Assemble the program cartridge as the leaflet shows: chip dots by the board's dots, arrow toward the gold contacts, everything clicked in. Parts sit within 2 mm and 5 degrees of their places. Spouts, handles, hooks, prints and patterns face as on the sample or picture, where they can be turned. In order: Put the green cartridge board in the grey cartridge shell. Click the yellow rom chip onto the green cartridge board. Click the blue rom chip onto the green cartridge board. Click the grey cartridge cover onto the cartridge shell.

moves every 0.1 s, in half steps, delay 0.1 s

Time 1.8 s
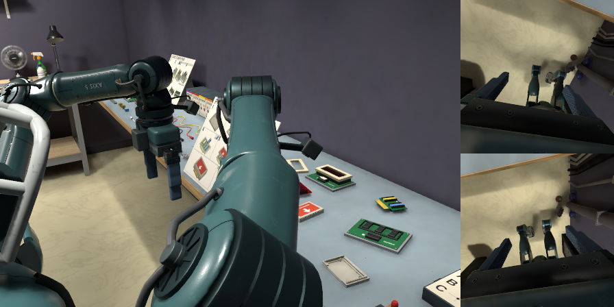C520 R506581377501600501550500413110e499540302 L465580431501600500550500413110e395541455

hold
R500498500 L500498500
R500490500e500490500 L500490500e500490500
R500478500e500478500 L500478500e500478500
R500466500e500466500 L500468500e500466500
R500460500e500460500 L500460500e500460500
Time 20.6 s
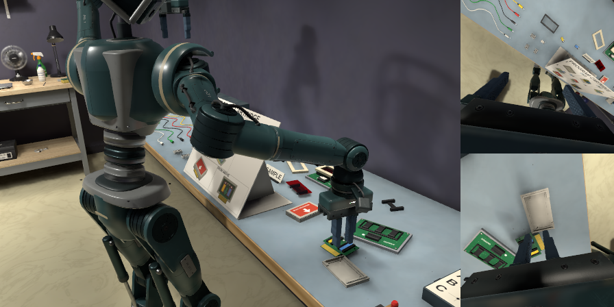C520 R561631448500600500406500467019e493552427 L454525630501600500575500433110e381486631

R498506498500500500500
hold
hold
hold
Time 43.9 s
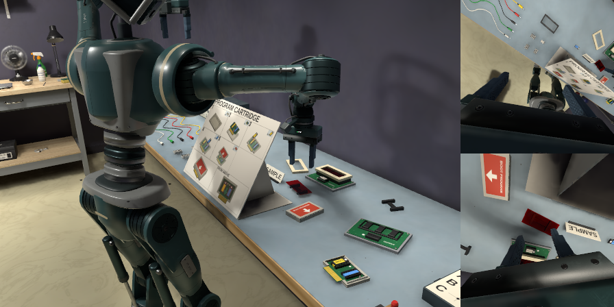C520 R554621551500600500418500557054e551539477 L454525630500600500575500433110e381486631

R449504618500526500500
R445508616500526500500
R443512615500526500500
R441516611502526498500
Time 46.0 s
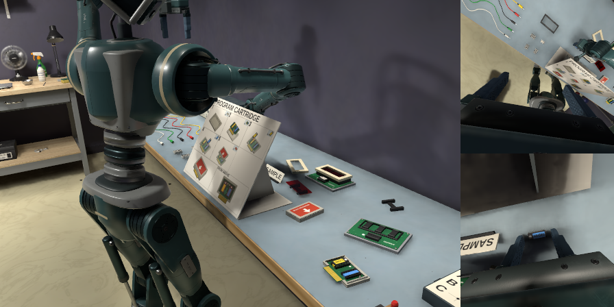C520 R522642606500600500453500588054e543552542 L454525630501600500575500433110e381486631

hold
hold
R500500500500500498460
R500500502500500500460
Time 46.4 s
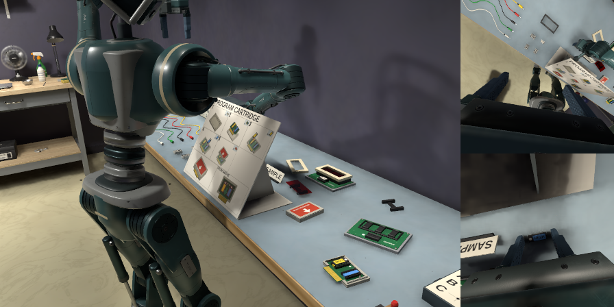C520 R521642606500600500453500588054e543553542 L454525630501600500575500433110e381486631

R500498502500500500460
R500498500500500500460
hold
hold
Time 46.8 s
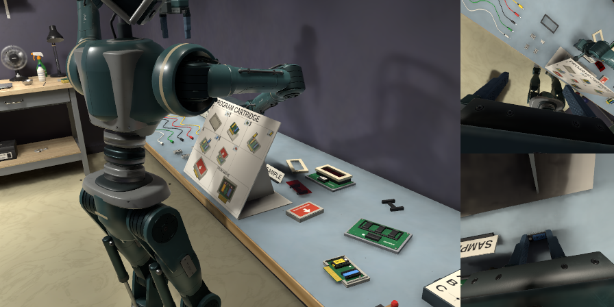C520 R521642606500600500453500588035e543553542 L454525630501600500575500433110e381486631

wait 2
R502488500
R504470500
R514444493500494500500
R527426481500486500500
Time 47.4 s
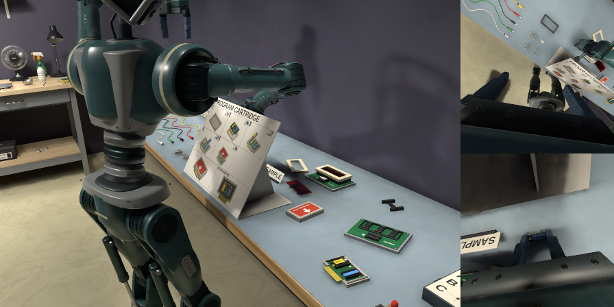C520 R522638606500600500452500588035e543551541 L454525630501600500575500433110e381486631

R550424458500476502500
R569434433500468502500
R576452413498464502500e536462400
R572468401498464500500e529472393
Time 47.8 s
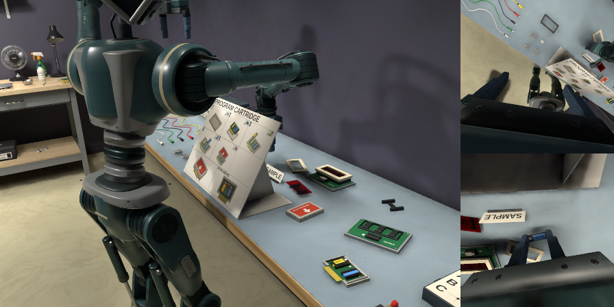C520 R534624596500600501437499578035e550542529 L454525631501600500575499433110e381486631

R566482393500466500500e521480389
R561490389500466502500
R555494386500468502500
R551496382498468500500
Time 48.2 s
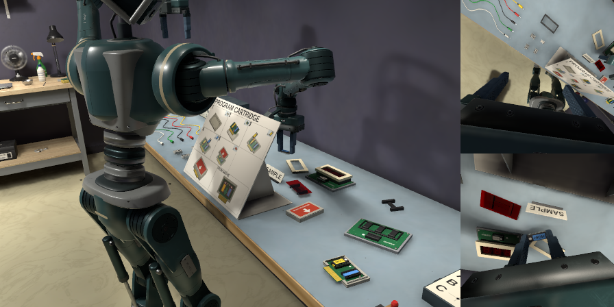C520 R548620574500600501420499560035e555538506 L454525630501600500575499433110e380486631

R545498380500470500500
R541500380500470500500
R537502378500470500500
R535502376500472500500
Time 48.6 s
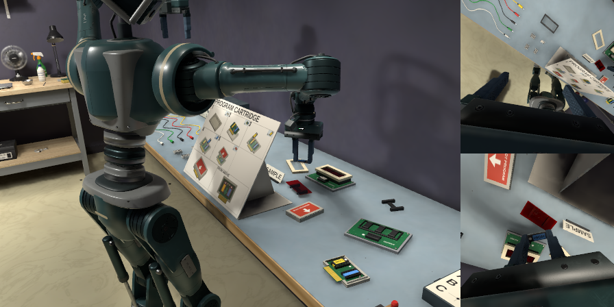C520 R557619549500600501409500541035e552539480 L454525630501600500575499433110e380486631

R531502377500472502500
R527504377500472502500
R523506375500474500500
R521506373500474500500
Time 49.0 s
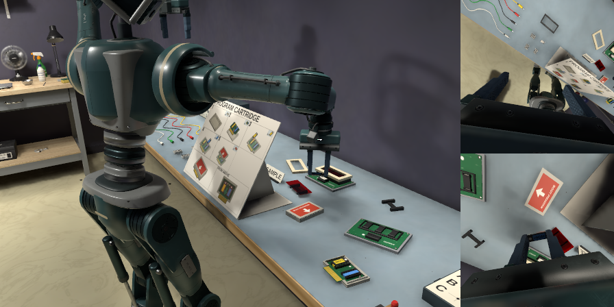C520 R564620522500600501402499522035e540543456 L454525630501600500575499433110e380486631

R519506373500474500500e419526423
R517508373500474500500
R511510375500474500500
R509510372500474498500
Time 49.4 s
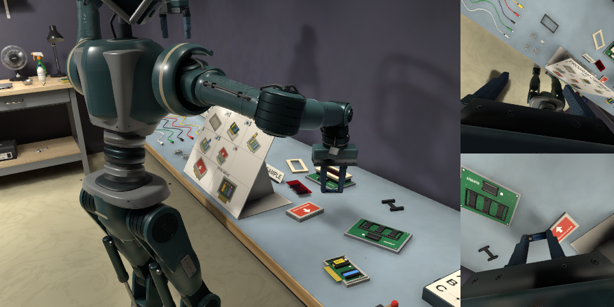C520 R568621495500600500400500504035e523548440 L454525630501600500575499433110e380486631

R507512372500476498500e424510459
R503514374500476500500e431508467
R499516374500476500500e439504475
R495520374500476498500e441502478
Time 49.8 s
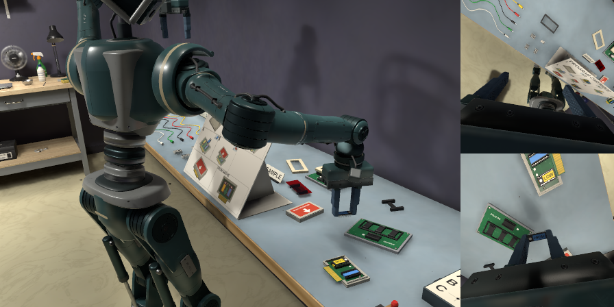C520 R569624468500600500401500487035e508550431 L454525630501600500575500433110e380486631

R491526376500476498500e449506484
R485534385500478500500e462508490
R484538407500482500500e472508493
R483542431500484500500e482510497
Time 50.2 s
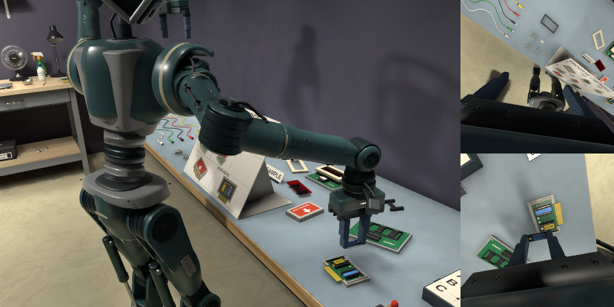C520 R566629443500600500404500472035e497551427 L454525630501600500575500433110e380486631

R488536460
R491526482
R496514496
hold
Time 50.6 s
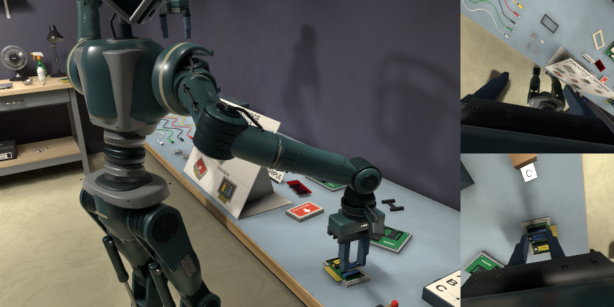C520 R564636436500600500406500466035e495552427 L454525630501600500575500433110e380486631

R500500500
hold
R500500500
R500506500500500498500
R500514502498502496500
R498516502
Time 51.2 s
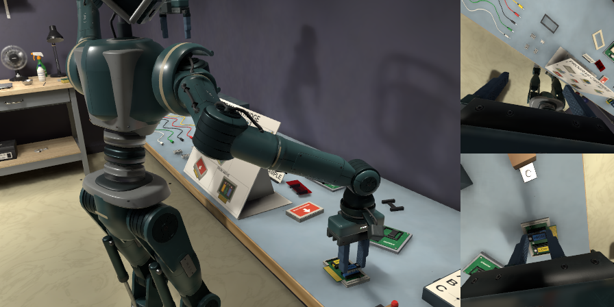C520 R564637435500600500406500466035e494553427 L454525630501600500575500433110e380486631

R500514500500500498500
R500516500
R500520500
R500528500
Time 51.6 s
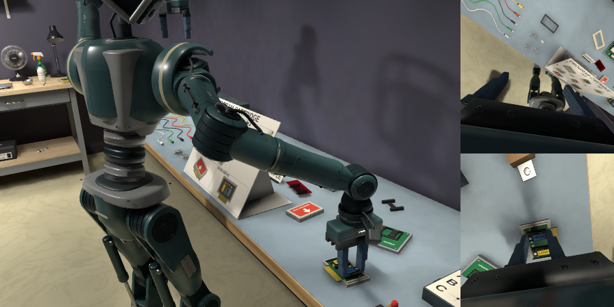C520 R564639436502600500406502467035e494553427 L454525631501600500575499433110e380486631

R500532500
R500528500
R500522500
R500512500e490508498
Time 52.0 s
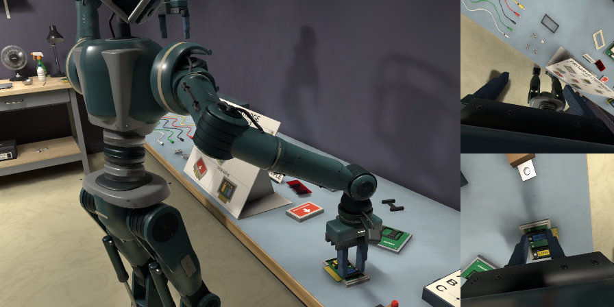C520 R564639436502600499406501467035e496553427 L453525631501600500575499433110e380486631

R500502500e490506498
R500498500
R500494500
hold
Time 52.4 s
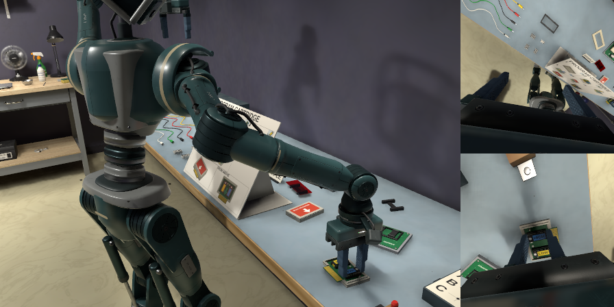C520 R564639436502600500406501467035e494554427 L454525630501600500575500433110e381486631

hold
hold
R500504500
R500506500500500500510
hold
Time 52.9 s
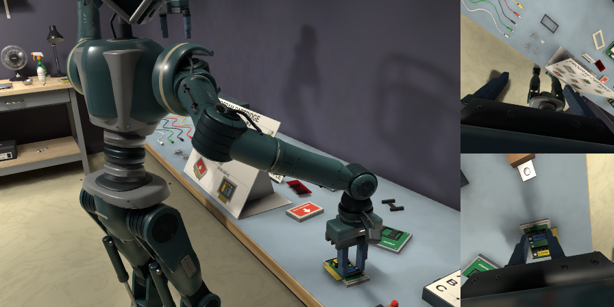C520 R564639436502600500406502467035e494553427 L454525630501600500575500433110e380486631

hold
hold
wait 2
R500486502
R500468506500502500500
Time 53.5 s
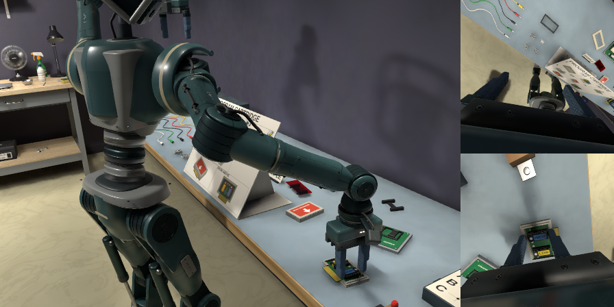C520 R564639436502600500406502467045e494554427 L454525630501600500575500433110e380486631

R497444526500514500500e486484495
R494428552500530502533e486480495
R490434585500546502500e498486498
R489450609500556502500e512492501
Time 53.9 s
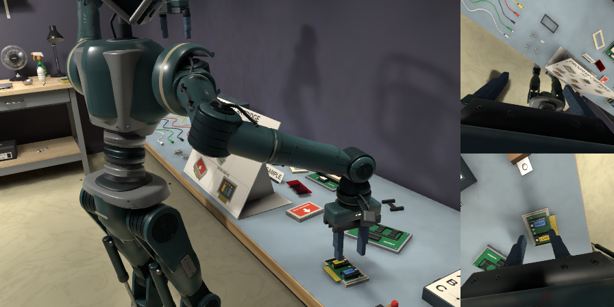C520 R563629441502600500403502477050e492550426 L454525630501600500575500433110e381486631

R487470623500560502500e528502507
R485482625500562502500e540504510
R483492627500562502500e555504516
R481498625500562502500e563508521
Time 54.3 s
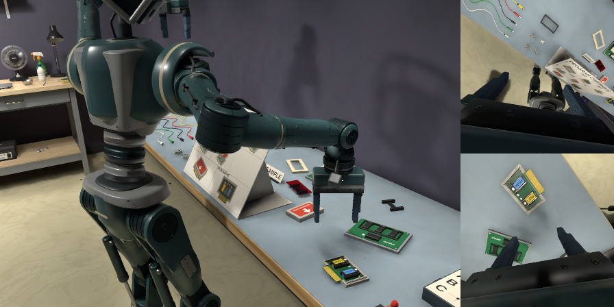C520 R560622465501600499402502517078e497550427 L454525630501600500575500433110e380486631

R479504625500562502500e573508529
R475512623500562502500e582502537
R471524617500562502500
R471534609500558500500e596472556
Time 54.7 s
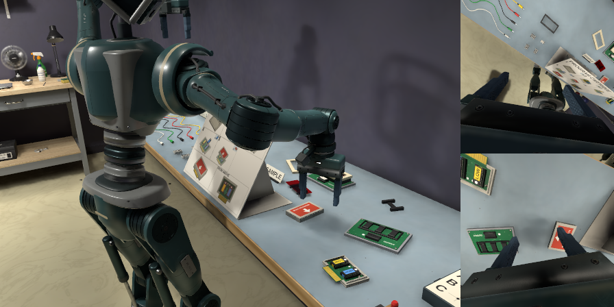C520 R556623491501600499418501557078e512551433 L454525630501600500575500433110e380486631

R474548585500548500500e591466562
R478558559500536500500e575474559
R487550531500522500500e548488542
R495536512e527494523
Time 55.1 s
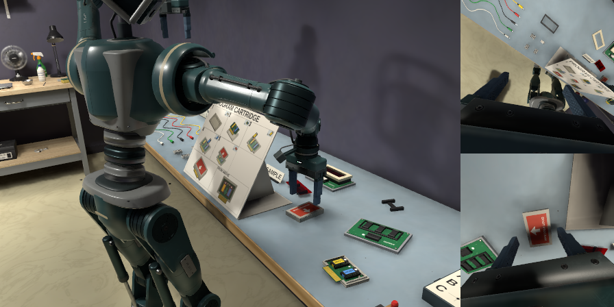C520 R551632510500600499442501581078e530545445 L454525631501600500575500433110e380486631

R500518502
hold
hold
hold
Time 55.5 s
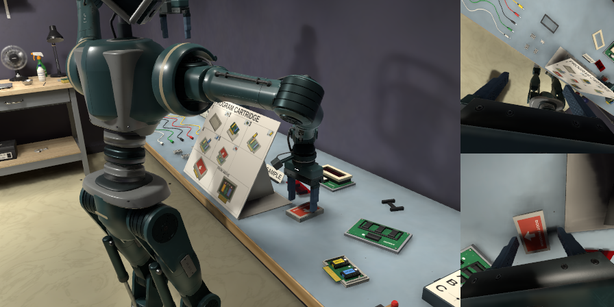C520 R550637512500600500445501583078e534545449 L454525630501600500575500433110e380486631

hold
R504504496
R510510492
R510518492
R506522494
